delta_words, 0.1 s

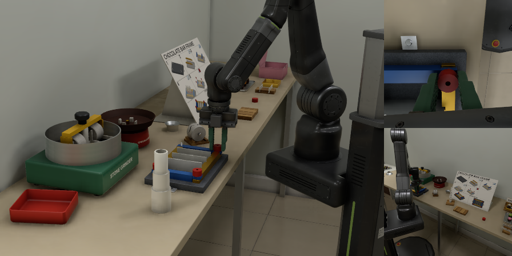R 88 584 1538, 0 100 0, 97 0 -25, 26. Base. Camera 639, 0 32 95, 100 -1 0

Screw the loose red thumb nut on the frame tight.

R up 2 cw 28 close 26 B500500500
